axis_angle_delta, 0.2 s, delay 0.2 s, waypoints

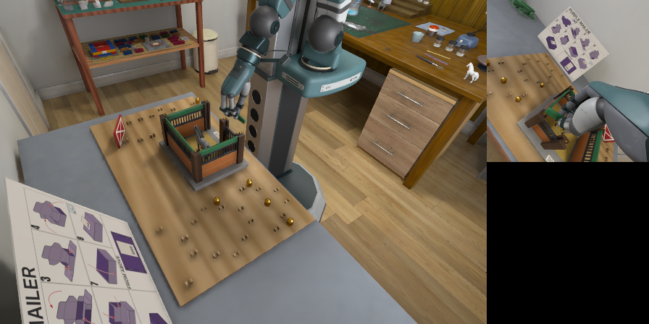R 155 -413 194, -4 5 -100, 22 -97 -6, 0, tips 15 38 124, 23 53 125, 6 54 125. Base. Camera 695 -786 653, -56 43 -70, 56 83 6

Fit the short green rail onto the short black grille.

position: -1.4 -0.2 -2.6; rotation: -0.23 -0.54 -0.81 19.3; gripper: 0.0; thumb: 0.4 2.0 -0.8; index: -0.2 -1.0 -0.5; middle: -0.1 -1.0 -0.5
base: 0.1 0.0 0.0
